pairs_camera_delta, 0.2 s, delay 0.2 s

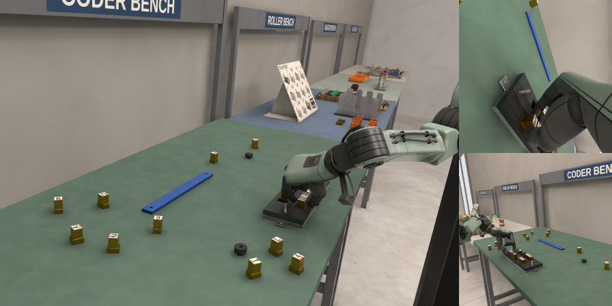R 180 115 1061, 10 63 77, -91 -26 34, 12, tips 20 34 149, 20 78 150, 9 53 79, -13 50 71. Base. Camera 1323, 9 -95 -31

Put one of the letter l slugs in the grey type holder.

position x=-1 y=-18 z=-15 rotation rx=-1.3 ry=+0.6 rz=+0.9 grip=+1 thumb thumb_x=+0 thumb_y=-1 thumb_z=+0 index index_x=+0 index_y=+2 index_z=+0 middle middle_x=-1 middle_y=-2 middle_z=+8 ring ring_x=+0 ring_y=-2 ring_z=+8 | base forward=+0 left=+0 turn_left=+0.0
